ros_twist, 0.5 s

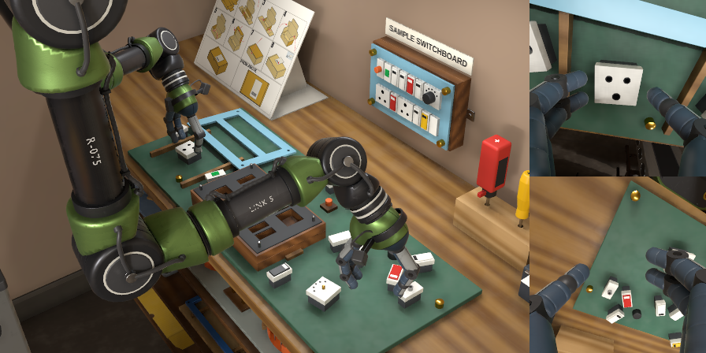R 456 -312 165, 0 0 -100, -53 85 0, 56, tips 0 -37 146, 12 36 147, -12 36 147. L 474 399 64, 0 0 -100, 13 -99 0, 59, tips 0 39 146, 12 -38 147, -12 -37 147. Base. Camera -122 -948 1006, 41 69 -59, 84 -55 -6

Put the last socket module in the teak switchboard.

right_twist: {linear: {x: 0.000, y: 0.000, z: 0.000}, angular: {x: 0.00, y: 0.00, z: 0.00}}
right_gripper: {position: 0.057}
right_thumb: {thumb_x: 0.000, thumb_y: 0.000, thumb_z: 0.000}
right_index: {index_x: 0.000, index_y: 0.000, index_z: 0.000}
right_middle: {middle_x: 0.000, middle_y: 0.000, middle_z: 0.000}
left_twist: {linear: {x: 0.001, y: -0.001, z: -0.012}, angular: {x: 0.00, y: 0.00, z: 0.00}}
left_gripper: {position: 0.046}
left_thumb: {thumb_x: 0.000, thumb_y: -0.016, thumb_z: 0.000}
left_index: {index_x: 0.000, index_y: 0.016, index_z: 0.000}
left_middle: {middle_x: 0.000, middle_y: 0.016, middle_z: 0.000}
cmd_vel: {linear: {x: 0.000, y: 0.000}, angular: {z: 0.000}}
